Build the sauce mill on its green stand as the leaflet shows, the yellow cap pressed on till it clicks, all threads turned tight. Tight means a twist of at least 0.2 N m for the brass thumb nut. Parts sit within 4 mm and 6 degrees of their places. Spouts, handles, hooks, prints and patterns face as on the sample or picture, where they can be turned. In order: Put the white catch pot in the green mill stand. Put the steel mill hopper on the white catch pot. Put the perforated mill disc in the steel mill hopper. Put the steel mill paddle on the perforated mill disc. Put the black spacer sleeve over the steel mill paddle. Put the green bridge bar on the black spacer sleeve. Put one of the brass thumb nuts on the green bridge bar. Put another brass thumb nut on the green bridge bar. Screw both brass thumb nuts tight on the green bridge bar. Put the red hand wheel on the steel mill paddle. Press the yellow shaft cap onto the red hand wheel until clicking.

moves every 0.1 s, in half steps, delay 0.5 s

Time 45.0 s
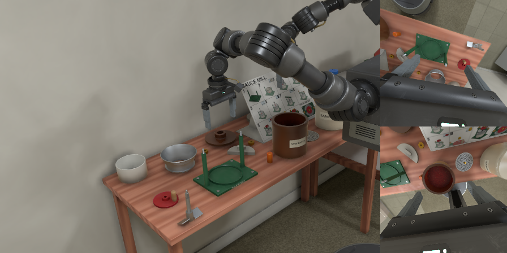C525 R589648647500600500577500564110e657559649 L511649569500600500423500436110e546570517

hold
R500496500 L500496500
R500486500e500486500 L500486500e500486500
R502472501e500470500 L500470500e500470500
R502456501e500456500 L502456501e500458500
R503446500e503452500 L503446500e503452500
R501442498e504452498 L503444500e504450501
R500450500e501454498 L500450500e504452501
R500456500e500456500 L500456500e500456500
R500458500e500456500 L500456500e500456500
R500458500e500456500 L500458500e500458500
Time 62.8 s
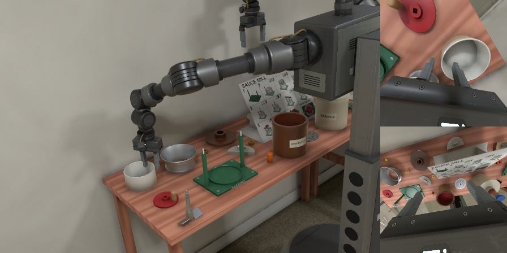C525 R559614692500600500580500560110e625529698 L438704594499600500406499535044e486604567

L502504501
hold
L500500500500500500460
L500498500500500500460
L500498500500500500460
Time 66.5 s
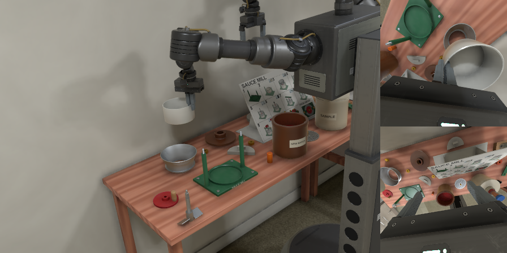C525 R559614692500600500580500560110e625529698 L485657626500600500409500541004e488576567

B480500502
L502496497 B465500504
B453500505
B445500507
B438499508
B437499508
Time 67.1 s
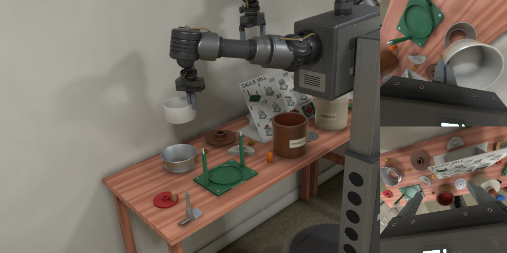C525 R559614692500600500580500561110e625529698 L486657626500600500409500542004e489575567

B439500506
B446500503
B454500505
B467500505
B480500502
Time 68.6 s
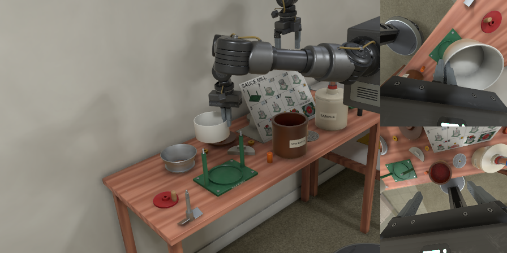C525 R588614648500600500577500563110e654529656 L518658579501600500408501538004e523575520

L508494506
L518490516
L530490533
L539500547
L536538545
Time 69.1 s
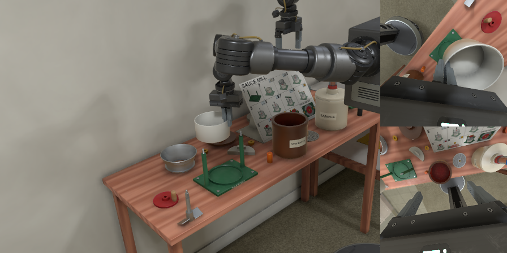C525 R589614648500600500577500563110e655529656 L518657579500600500408500538004e523575520

L526576532
L512602514e487542538
L502608504e489546532
L500612497e489564524
L501610498500500503500e488574516
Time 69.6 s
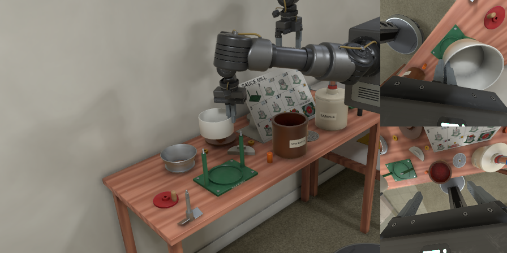C525 R589613647500600500577500563110e654529656 L523656584500600500408500538004e522573526

L501606498e492576517
L500596500e495572514
L498578499e500560507
L498558499
L500538497
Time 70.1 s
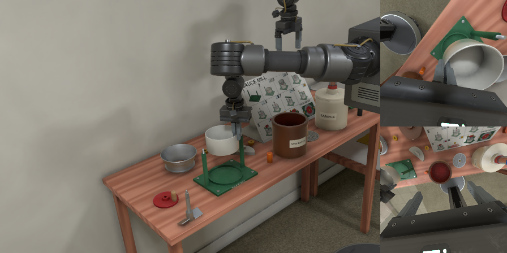C525 R589614647500600500577500563110e655529656 L526681589501600500408501538004e519584535

L501520498
L500506500
hold
hold
hold
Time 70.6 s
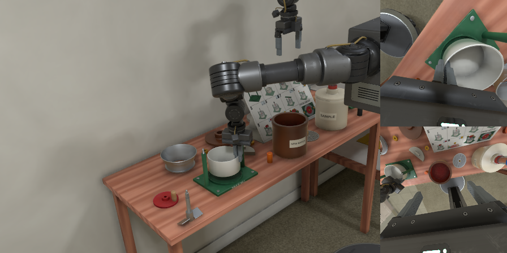C525 R589614647500600500577500563110e655529656 L527704589500600500408500539004e518600539

hold
hold
hold
L502498501
L502502501
L502504501
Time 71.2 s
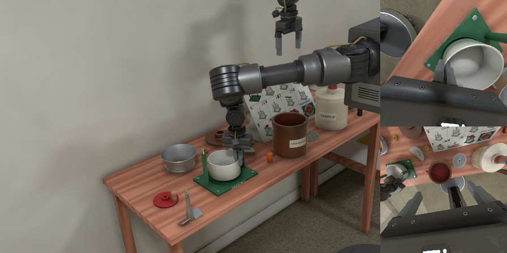C525 R589614647500600500577500563110e655529656 L526707589500600500408500538004e518602540

L502504501
L502504501
L502506501
L500508500
L500510500
L500510500
L500510500
L500506500
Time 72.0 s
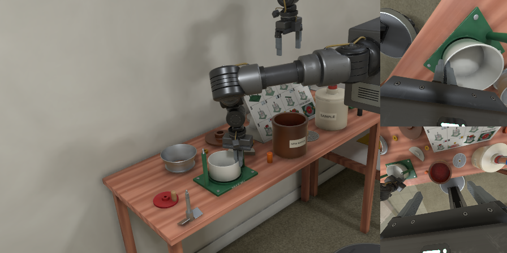C525 R589614647500600500577500563110e655529656 L527708589500600500408500538004e518603540

L500498500
hold
L500498500
hold
hold
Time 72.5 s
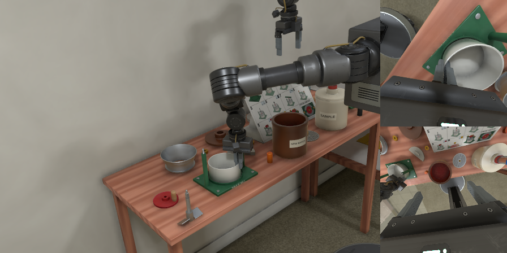C525 R589614647500600500577500563110e655529656 L527710589499600500408500538004e518604541

hold
L502500501500500500520
hold
L500500500500502500500
hold
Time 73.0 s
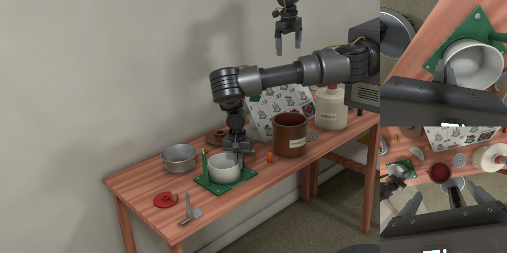C525 R589614647500600500577500563110e655529656 L526710589500600500408500538004e518604541

hold
hold
L503498500
L502490501
L500480500500498503500
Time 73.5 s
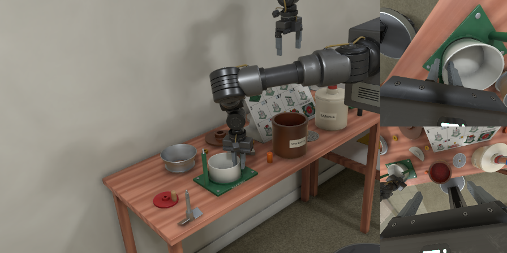C525 R589614647500600500577500563110e655529656 L527710589500600500408500539024e518604541

L499460502502496504500
L499440502502494507516
L494420505503492510500
L483408512505490514500
L462422534507486518500e501454508
L439452554505484519500
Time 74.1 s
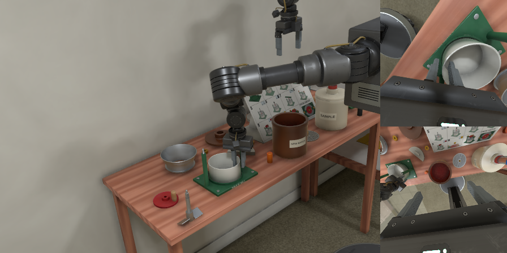C525 R589614647500600500577500563110e655529656 L527708589499600500408499538024e518604540

L424490570504484521500
L420518575505486519500
L420536572504486518500
L420538569504486518500e505524576
L422538569504488518500e508524579
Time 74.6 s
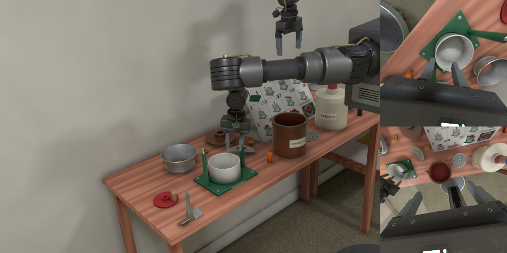C525 R589614647500600500577500563110e655529656 L521689593487599504405487529040e518594537

L424538570503488520500
L433540562502490517500
L441536551503492515500
L459532531503494510500
L476526515
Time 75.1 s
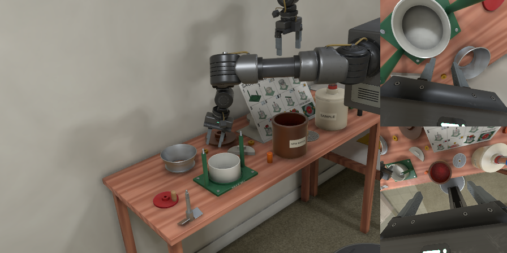C525 R589614648500600500577500563110e655529656 L503693610473596505405473518040e518596554

L492516501
hold
hold
hold
hold
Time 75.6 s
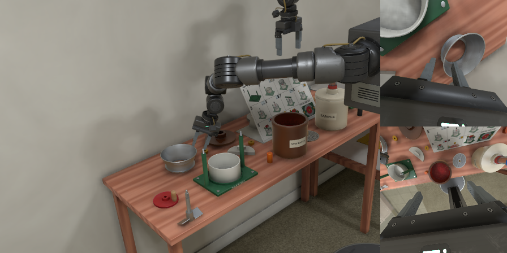C525 R589614648500600500577500563110e655529656 L487702624461592504409461509040e522604570

hold
L500500500
hold
hold
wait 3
L501500498
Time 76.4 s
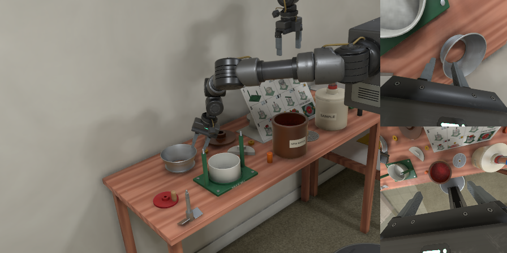C525 R589614647500600500577500563110e655529656 L486704624460592504409460509040e522606571

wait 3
L497508500
L492518501
L486532502500500503500
L483536502
L486532502
L490522503
hold
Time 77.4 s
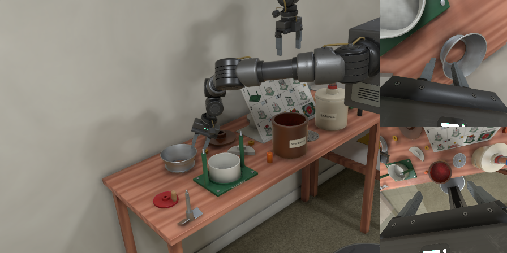C525 R589614647500600500577500563110e655529656 L486705624460592504409460509040e522606571

hold
L500498500
L500500500500498500460
L500500500
L500500500500500500500
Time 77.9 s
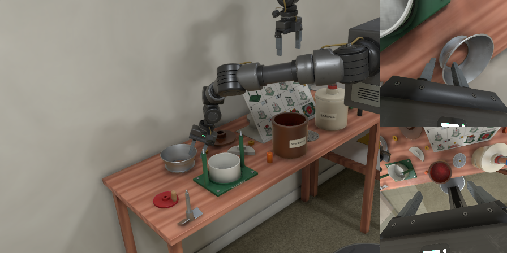C525 R589614647500600500577500563110e655529656 L482712624459591504409459509040e524612574

L500498500
hold
hold
hold
hold
L500488500
